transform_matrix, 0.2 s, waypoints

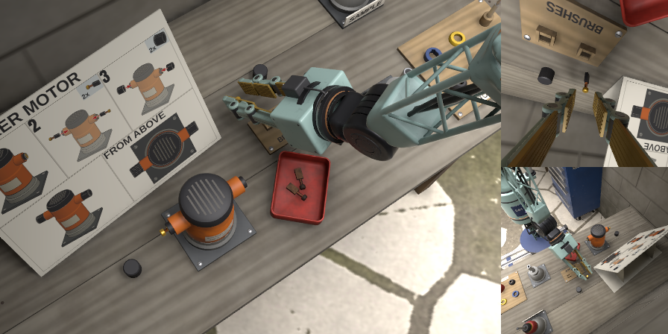R 951 190 70, 71 23 -67, -31 95 -1, 36. Base. Camera 536 493 1059, 27 -22 -94, -55 -83 4
matrix: -0.635 -0.313 0.707 0.951 -0.213 0.950 0.229 0.190 -0.743 -0.005 -0.669 0.070; gripper: 0.036
base: 0.000 0.000 0.000

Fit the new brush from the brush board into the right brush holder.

matrix: -0.627 -0.346 0.698 0.955 -0.229 0.938 0.259 0.191 -0.745 0.003 -0.667 0.062
